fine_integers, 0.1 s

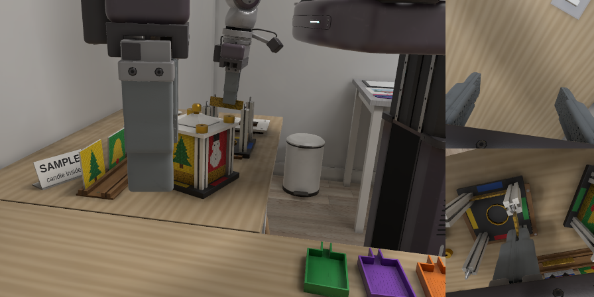R 282 -95 137, 8 -2 -100, 28 96 0, 2. L 398 504 216, 0 0 -100, 0 100 0, 94. Base. Camera 372 800 314, -8 -94 -32, -100 8 3
28168,-9495,13658,4313,30271,-145,180,39776,50392,21587,-1,-31397,35,9400,0,0,0

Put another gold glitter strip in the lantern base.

28129,-9450,13519,4353,30593,-66,0,39796,50348,21598,-1,-31405,16,9400,3,-3,3
